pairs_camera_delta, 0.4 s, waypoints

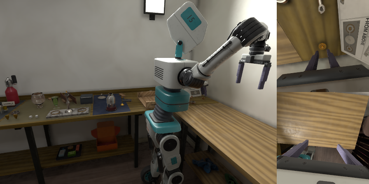R 636 -47 828, -1 95 30, 21 29 -93, 128. L 762 25 1660, 31 88 36, -24 -29 93, 36. Base. Camera 569, 1 -95 -30

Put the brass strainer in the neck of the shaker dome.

R: position x=+0 y=+0 z=+0 | L: position x=-6 y=+28 z=+8 rotation rx=+0.0 ry=+0.0 rz=+0.1 | base forward=+0 left=+0 turn_left=+0.0
